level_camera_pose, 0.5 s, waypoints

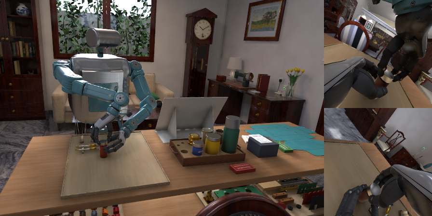R -260 477 1015, 0 100 0, -83 0 -56, 31, tips 15 23 124, 25 69 125, 6 68 125. L -252 512 1017, -78 31 -55, -57 0 82, 31, tips 15 -23 124, 24 -69 125, 7 -69 125. Base. Camera 1391, 2 28 96, 100 -6 0
R435619504500600500417500444031t500500500i500500500m500500500 L437628504422531445443500582031t500500500i500500500m500500500 B500500500

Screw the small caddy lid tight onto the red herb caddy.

R435619504500600500418500443035t500498500i500503500m500503500 L437628504422531445442500582015t505459483i497520493m499520491
